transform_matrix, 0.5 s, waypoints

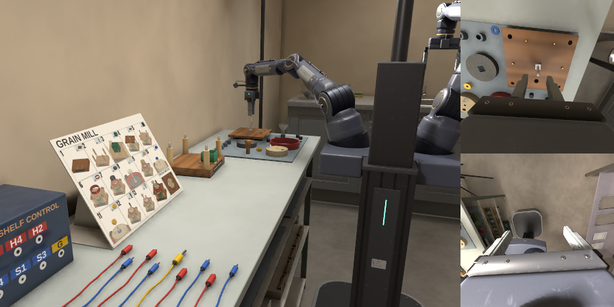R 403 -189 399, 0 0 -100, 0 -100 0, 110. L 465 674 144, 0 0 -100, 100 3 0, 38. Base. Camera -1473 77 474, 90 33 -27, 35 -94 0
right matrix: 1.000 -0.001 -0.002 0.403 -0.001 -1.000 0.000 -0.189 -0.002 0.000 -1.000 0.399; gripper: 0.110
left matrix: -0.026 1.000 -0.005 0.465 1.000 0.026 0.002 0.674 0.002 -0.005 -1.000 0.144; gripper: 0.038
base: 0.000 0.000 0.000

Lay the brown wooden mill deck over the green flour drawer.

left matrix: -0.027 1.000 0.000 0.467 1.000 0.027 0.000 0.673 0.000 0.000 -1.000 0.053
